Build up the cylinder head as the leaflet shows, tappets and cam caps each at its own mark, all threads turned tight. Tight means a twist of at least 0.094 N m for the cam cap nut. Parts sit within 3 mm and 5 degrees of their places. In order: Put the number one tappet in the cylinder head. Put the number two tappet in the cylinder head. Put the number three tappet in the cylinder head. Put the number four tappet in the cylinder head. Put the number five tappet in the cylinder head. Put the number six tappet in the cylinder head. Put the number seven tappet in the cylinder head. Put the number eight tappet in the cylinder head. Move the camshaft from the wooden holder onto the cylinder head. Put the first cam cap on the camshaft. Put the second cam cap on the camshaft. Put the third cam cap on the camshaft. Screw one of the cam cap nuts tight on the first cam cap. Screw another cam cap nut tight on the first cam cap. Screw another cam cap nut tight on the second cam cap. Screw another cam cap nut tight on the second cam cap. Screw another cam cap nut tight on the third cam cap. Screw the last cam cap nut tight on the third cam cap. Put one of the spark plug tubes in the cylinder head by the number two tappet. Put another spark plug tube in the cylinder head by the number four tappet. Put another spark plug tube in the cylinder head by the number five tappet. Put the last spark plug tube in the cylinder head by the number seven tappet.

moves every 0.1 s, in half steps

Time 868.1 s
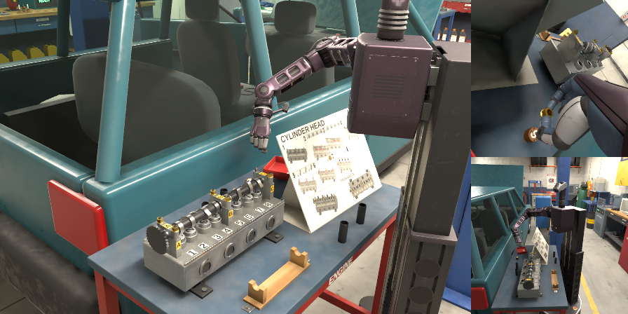C524 R526654606500600500488500401005t515525590i516547592m505537556r492535550l482534545e582575641

B499500528
B499501513
hold
hold
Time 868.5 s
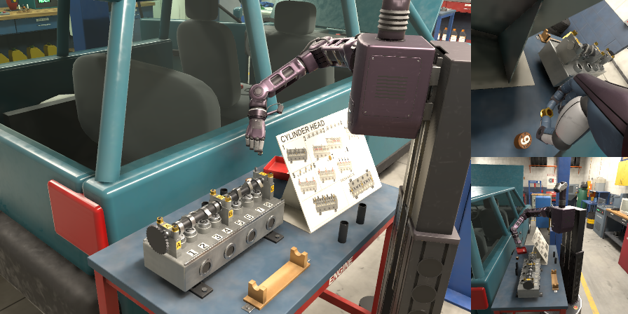C524 R523654603500600500492500400005t515525590i516547592m505537556r492535550l482534545e577575639

hold
hold
hold
R496486470500490500500
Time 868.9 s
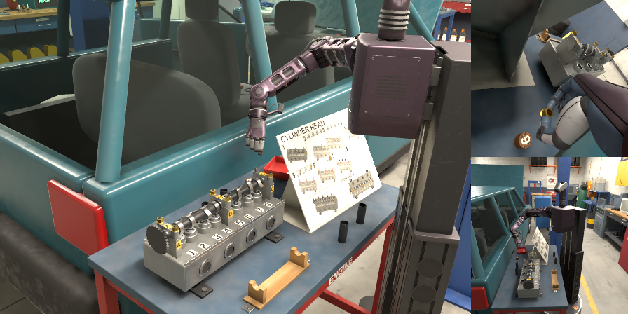C524 R523654603500600500492500400005t515525590i516547592m505537556r492535550l482534545e577575639

R493474438500482500500
R488460406500472500500
R486456392500466500500
R486450384500462500500e430494477
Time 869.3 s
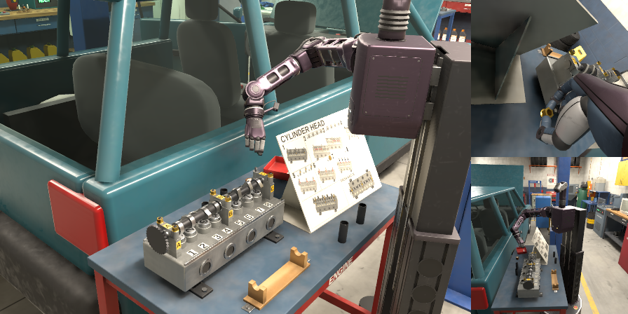C524 R521646586500600500511500401005t515525590i516547592m505537556r492535550l482534545e570575637

R486450382500462500500e418490469
R486450382500464498500t500501500i501495497r500500499
R488452382500464500500
R488456384498462500500
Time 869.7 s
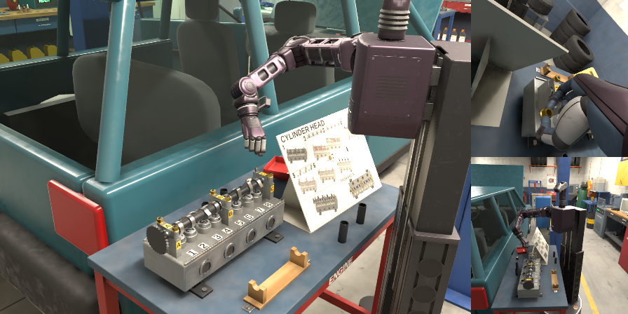C524 R519637564500600501535501406005t515525591i516546592m505537556r492535549l482534545e554573630

R488468392498464500500
R491500420500474498500e435506447
R495530452500486500500e461512463
R500532482e486514484
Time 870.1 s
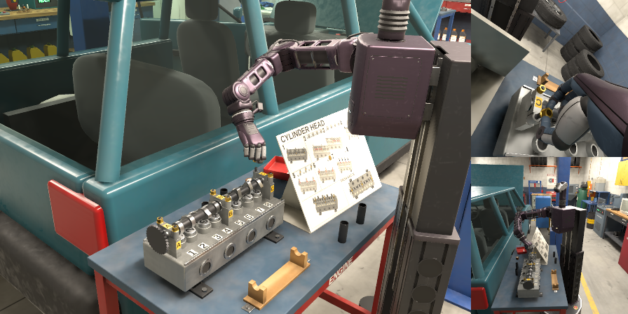C524 R517637551500600501549500413005t515525591i516546592m505537556r492535549l482534545e541574620

R502516494
R502502498
hold
hold
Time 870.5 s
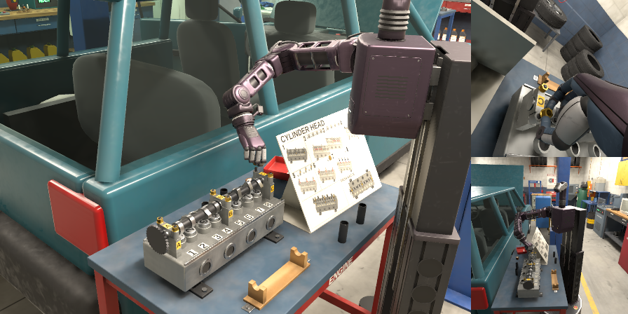C524 R517639550500600500549500413005t515525591i516546592m505537556r492535549l482534545e541576619

R500500494496500502500
R502500490494500504500
R502502490494500504500
R502504494
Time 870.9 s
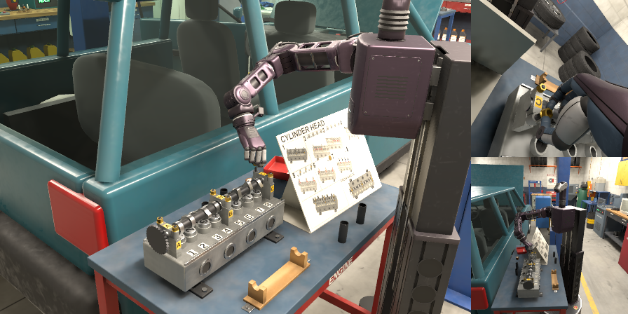C524 R517639549498600497549498413005t515525591i516546592m505537556r492535549l482534545e541576620

R502508496
R502510498
R502512498
R500512498
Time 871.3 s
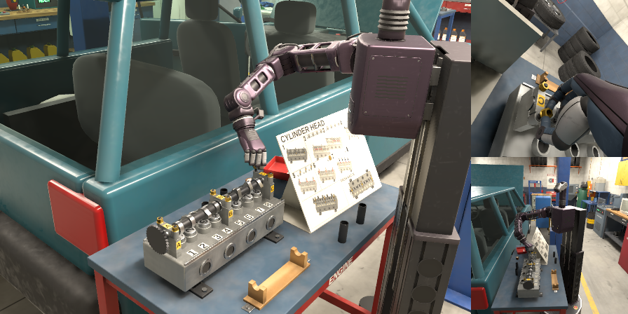C524 R517641549498600497549498413005t515525591i516546592m505537556r492535549l482534545e542578620

R500512498
R500512498500504500500
R502508498500516500500
R500504498500530500500
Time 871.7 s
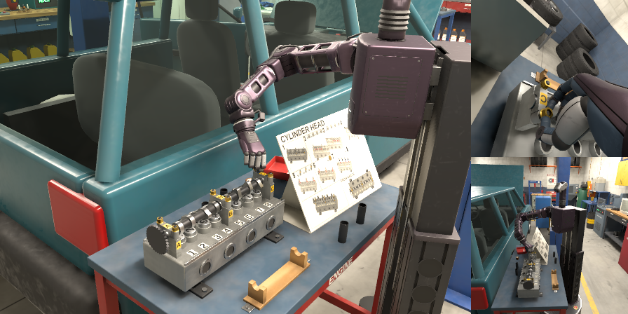C524 R517643549498600497544498410005t515525591i516546591m505537556r492535549l482534545e542579620

R500502498500540500500
R500502498500542500500
R500502498500544500500
R500502498500540500500e516488516
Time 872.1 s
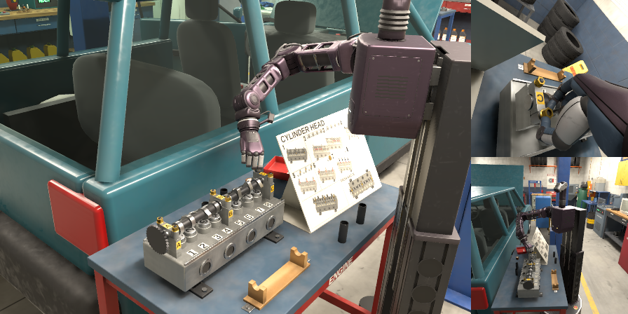C524 R517643549497600497518498402005t514525591i516546591m505537556r492535549l482534545e546578623

R500502498500528500500
hold
hold
hold
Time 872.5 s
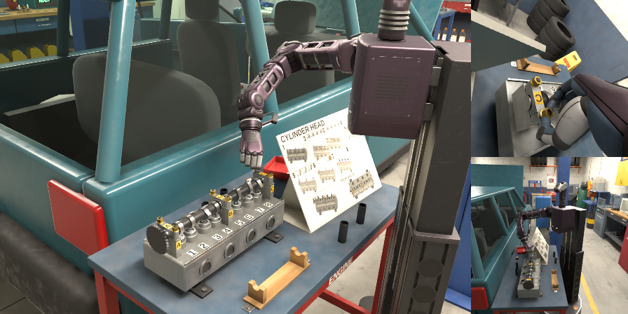C524 R517643549497600497509498400005t514525591i516546591m505537556r492535549l482534545e547577625

R502500502504500496500i500498499
R504498504506500492500t499500500i500499500
R516498498t500497500i500502500
R526500492t500496500i500502499
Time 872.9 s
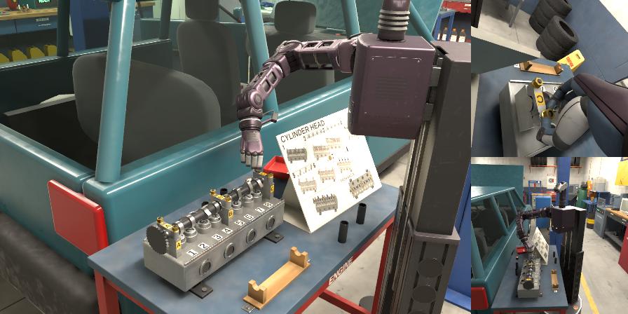C524 R518643550500600500509500400007t514523591i516548592m505537556r492535549l482534545e547576624

R522500506
R506498522
R476498520t500503500i499504501m500499503r500499502l500500501
R456500503t501504500m500499504r500498503
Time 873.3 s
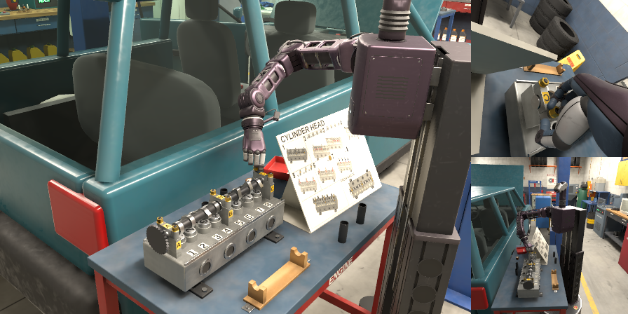C524 R519643553501600500509500400010t514522591i516550591m505537556r492535550l482534545e549576626

R456500479i499504501m500500505
R465498465m500500503r500500502l500500501
R489498468i498506502l500500501
R528504488r500500501l500500501e512494510
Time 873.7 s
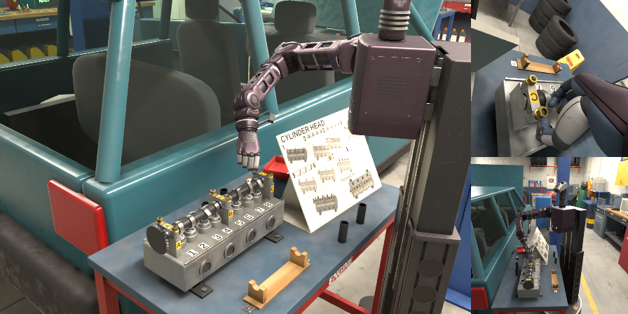C524 R515643548500600500509500400009t514524591i515554592m505537561r492534553l481534547e545577623

R542500517i499500500r500500501l500500501e528488524
R530498528t502502499i500499500r500500502l501499502
R490496520t502503498
R456498501t500501499m500500501l500500501
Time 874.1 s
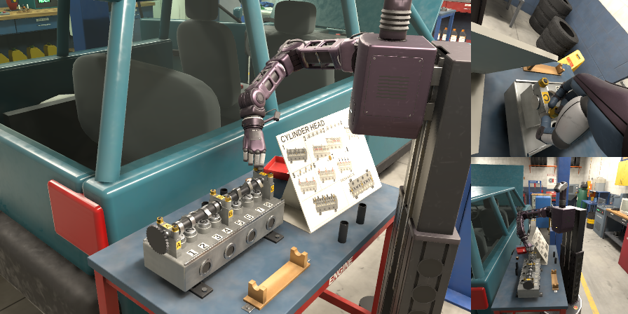C524 R519643552501600500509500400008t515526590i515555592m505537561r492533555l482534548e549575626

R456502479l500500501
R474502470
R520502476i500498499
R550500493
